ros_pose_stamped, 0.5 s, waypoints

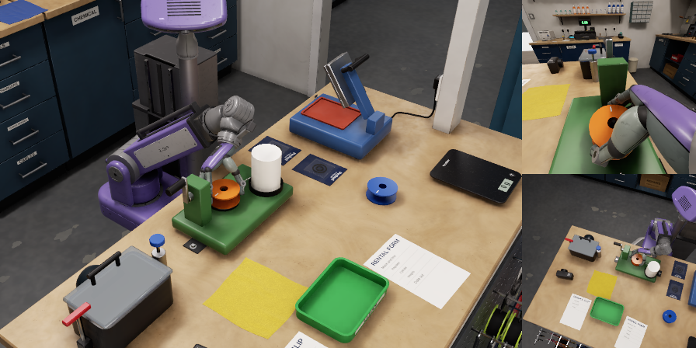R 156 461 73, 27 57 -78, 91 -42 0, 75, tips 15 3 122, 21 94 122, 4 91 123, -12 92 120, -28 92 103. Camera 1122 1267 1096, -65 -46 -60, -59 81 1
pose: {position: {x: 0.1565, y: 0.4608, z: 0.0732}, orientation: {x: -0.795, y: -0.508, z: -0.281, w: 0.177}}
gripper: {position: 0.0752}
thumb: {thumb_x: 0.0149, thumb_y: 0.0027, thumb_z: 0.1220}
index: {index_x: 0.0213, index_y: 0.0944, index_z: 0.1217}
middle: {middle_x: 0.0040, middle_y: 0.0915, middle_z: 0.1229}
ring: {ring_x: -0.0124, ring_y: 0.0921, ring_z: 0.1197}
little: {little_x: -0.0281, little_y: 0.0924, little_z: 0.1029}

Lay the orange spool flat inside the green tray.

pose: {position: {x: 0.1576, y: 0.4608, z: 0.0722}, orientation: {x: -0.795, y: -0.508, z: -0.281, w: 0.176}}
gripper: {position: 0.0711}
thumb: {thumb_x: 0.0149, thumb_y: 0.0007, thumb_z: 0.1221}
index: {index_x: 0.0213, index_y: 0.0990, index_z: 0.1208}
middle: {middle_x: 0.0041, middle_y: 0.0735, middle_z: 0.1230}
ring: {ring_x: -0.0125, ring_y: 0.0926, ring_z: 0.1196}
little: {little_x: -0.0276, little_y: 0.0800, little_z: 0.1066}
